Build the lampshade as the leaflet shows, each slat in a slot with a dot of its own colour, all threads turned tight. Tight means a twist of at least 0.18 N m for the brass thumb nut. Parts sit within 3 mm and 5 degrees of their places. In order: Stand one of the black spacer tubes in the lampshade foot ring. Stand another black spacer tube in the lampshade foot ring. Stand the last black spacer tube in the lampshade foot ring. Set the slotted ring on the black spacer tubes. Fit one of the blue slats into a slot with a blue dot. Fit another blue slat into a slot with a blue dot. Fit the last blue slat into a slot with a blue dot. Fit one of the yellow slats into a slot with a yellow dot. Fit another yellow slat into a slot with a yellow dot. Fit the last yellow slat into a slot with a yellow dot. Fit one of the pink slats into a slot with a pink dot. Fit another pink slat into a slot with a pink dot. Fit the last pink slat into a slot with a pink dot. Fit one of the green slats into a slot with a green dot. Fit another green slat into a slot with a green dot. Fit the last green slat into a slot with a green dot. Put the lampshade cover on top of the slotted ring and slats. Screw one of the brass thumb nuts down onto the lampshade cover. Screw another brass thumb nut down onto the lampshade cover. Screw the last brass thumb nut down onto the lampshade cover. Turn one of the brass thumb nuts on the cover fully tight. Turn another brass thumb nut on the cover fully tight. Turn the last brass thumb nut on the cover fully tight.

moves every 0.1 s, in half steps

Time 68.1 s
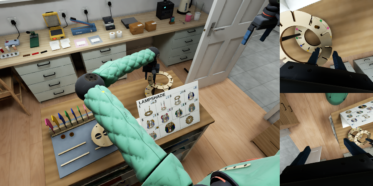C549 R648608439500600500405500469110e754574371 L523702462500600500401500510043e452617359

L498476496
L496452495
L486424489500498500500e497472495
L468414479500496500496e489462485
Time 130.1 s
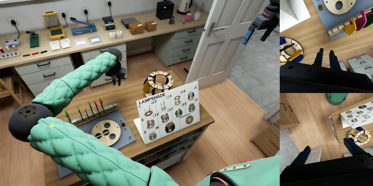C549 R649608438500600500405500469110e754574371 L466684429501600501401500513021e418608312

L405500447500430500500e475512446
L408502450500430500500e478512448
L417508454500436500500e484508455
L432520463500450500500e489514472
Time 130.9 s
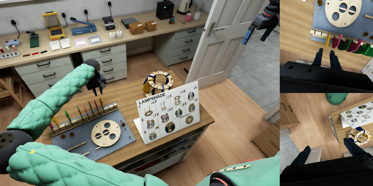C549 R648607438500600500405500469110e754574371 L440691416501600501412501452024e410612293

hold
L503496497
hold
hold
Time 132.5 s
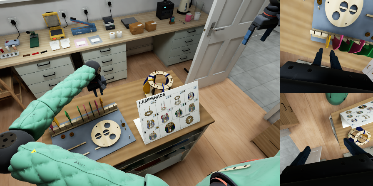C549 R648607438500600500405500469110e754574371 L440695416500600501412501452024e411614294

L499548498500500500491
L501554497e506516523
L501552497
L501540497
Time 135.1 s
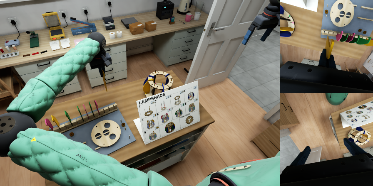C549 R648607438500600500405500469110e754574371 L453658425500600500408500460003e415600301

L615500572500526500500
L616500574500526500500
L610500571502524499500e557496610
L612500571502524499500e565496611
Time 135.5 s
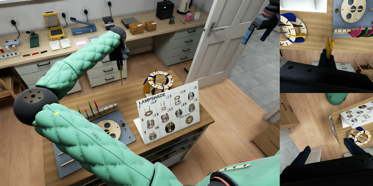C549 R648607439500600500405500469110e754574371 L477659440500600499403500478003e425597321

L610500571502524499500e571498610
L611500570500524500500e576504608
L610500571500524500500e583506609
L610502571500524500500e588508605
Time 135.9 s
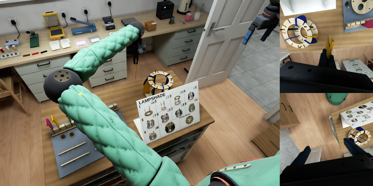C549 R649607438500600500405500469110e754574371 L500659456500600499400500495003e439596341

L611502572502526499500e594512604
L608500571502524499500e598514598
L607500570502524499500
L612500571500524500500
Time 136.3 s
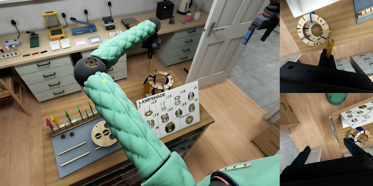C549 R649607438500600500405500469110e754574371 L523660471500600499401500513003e457596359

L610502571501524502500e622522591
L610500571503524501500e628518586
L607506570502526499500e632528580
L604520567502526499500e634540575
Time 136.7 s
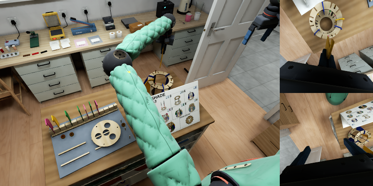C549 R649607438500600500405500469110e754573371 L546662487500600498405501530003e479599375

L575556547502518499500e604556558
L542590525503508501500e566570538
L512618508e539580526
L499618498e526576519
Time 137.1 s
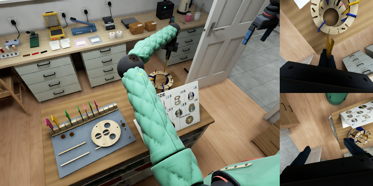C549 R649607438500600500405500469110e754573371 L554681492499600499407500536003e491609382

L496614495e525574517
L499610494e526576514
L499584494e526564512
L498560492500500500500e521550508
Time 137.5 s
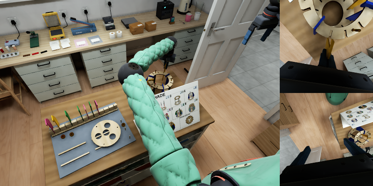C549 R649608438500600500405500469110e754573371 L554702492499600499407500536003e492621383

L496538491e519536509
L496528491e521530508
R496496495 L495512494
hold
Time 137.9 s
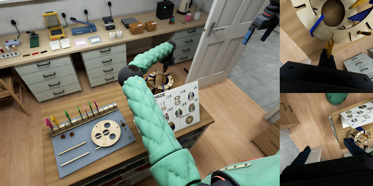C549 R649607438500600500405500469110e754573371 L554707491499600499407500536003e491624383

hold
hold
hold
hold
hold
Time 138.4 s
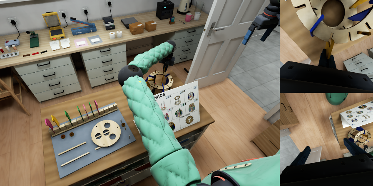C549 R649607438500600500405500469110e754573371 L554707491499600499407500536003e491624383

L496494495
hold
hold
hold
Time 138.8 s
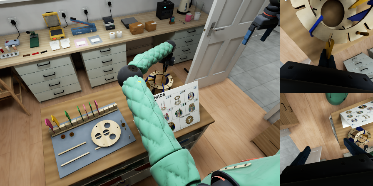C549 R649607438500600500405500469110e754573371 L553707491499600499407500536003e491624383

hold
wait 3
L498498492
L499498487
L497498484
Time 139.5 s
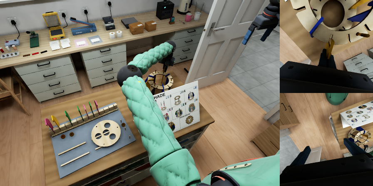C549 R649607438500600500405500469110e754573371 L554707490499600499407500536003e490624382

L493498481
L490500478
L491502476
L492504477
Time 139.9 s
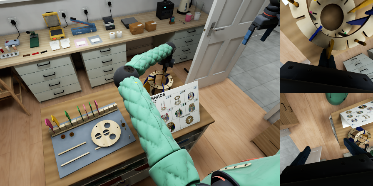C549 R649607438500600500405500469110e754573371 L552708486499600499407500536003e486624381

L494506483
L495506489
L497506495
L498504496
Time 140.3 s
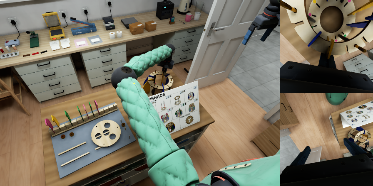C549 R649607438500600500405500469110e754573371 L552710484500600499407500536003e484624380

hold
hold
hold
L498498496
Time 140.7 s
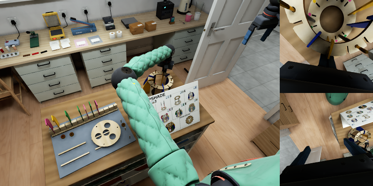C549 R649607438500600500405500469110e754573371 L552710484500600499407500536003e484625380

L498502496
L498504496
L498506496
hold
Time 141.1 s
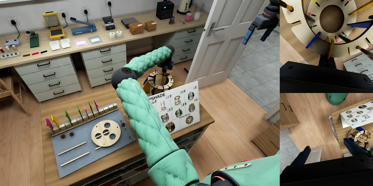C549 R649607438500600500405500469110e754573371 L551712484500600499407500536003e484626380

hold
L498500496500500500515
hold
hold
hold
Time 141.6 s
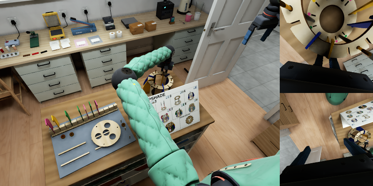C549 R649607438500600500405500469110e754573371 L551712484500600499407500536018e484626380

hold
hold
L500472496e517496508
L498448496e517480508
L498414496e514466507
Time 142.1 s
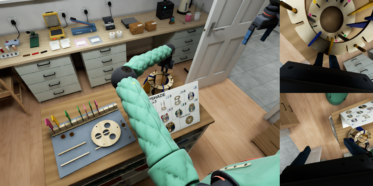C549 R649607438500600500405500469110e754573371 L552707484499600499407500536018e484622380

L495396494e507460501
L475392483500498500500e490456493
L450402468500494500500
L418438452500488500500
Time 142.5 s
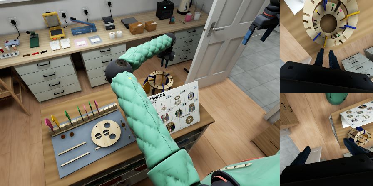C549 R649607438500600500405500469110e754573371 L547687481499600499406500534018e477611376

L397470440499484498500e420490451
L385492432499484498500e415498445
L384496430500484500500e418498441
L389498430498484501500e424504440
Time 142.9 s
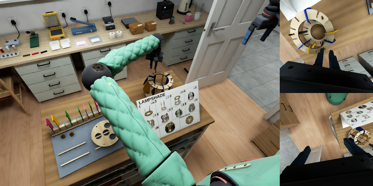C549 R648607438500600500405500469110e754573371 L525684468500600500403500524018e457607362

L387498431498484501500e423506434
L387496431500484500500e427506432
L386496429500484500503e430506429
L383496428500482500500e433508425
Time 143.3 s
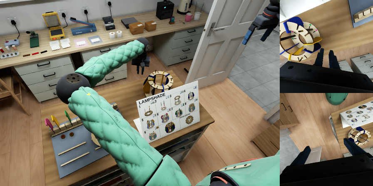C549 R649608438500600500405500469110e754574371 L502683455500600500401500512021e440606345

L384498430500484500500e440508428
L382500431500484500500e443508425
L385498432500484500500e448510425
L389496432500484500500e452512425
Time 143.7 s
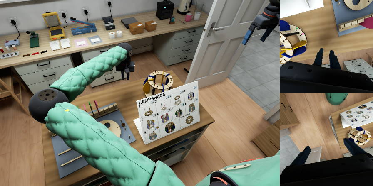C549 R648607438500600500405500469110e754574371 L478684441500600500400500500021e426607327

L387496431498484501500e456512423
L385498428497484499500e459510422
L386498429500484500500e464510422
L387498431500484500500e467514425
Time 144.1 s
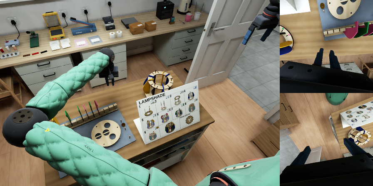C549 R649607438500600500405500469110e754574371 L455684427500600500401500489021e416608307

L387496431500484500500e471516428
L385496432500484500500e475516432
L387498431500484500500e479512430
L387498431500482500500e482514431
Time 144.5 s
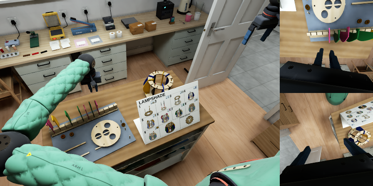C549 R648607438500600500405500469110e754574371 L432683413500600500403500478021e410611289

L389496430501482502500e485514439
L387498431499484503500e488516440
L389498432498484501503e491514447
L387498431500484500500e493512451
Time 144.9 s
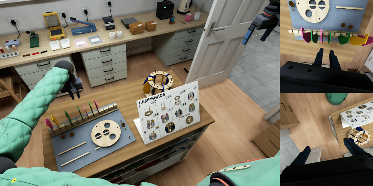C549 R648607438500600500405500469110e754574371 L408684399500600500406500466021e406613273

L392496433500484500500e494514454
L389498432501484502500e496510458
L395502434501484502500
L413518445501486502500
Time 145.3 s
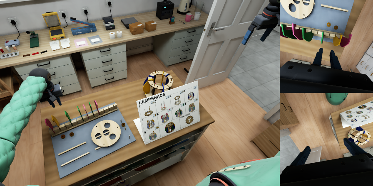C549 R648607438500600500405500469110e754574371 L385684386500600501410500455024e405616260

L443530462498492501500
L468532479
L490524493
L501512497501500502500
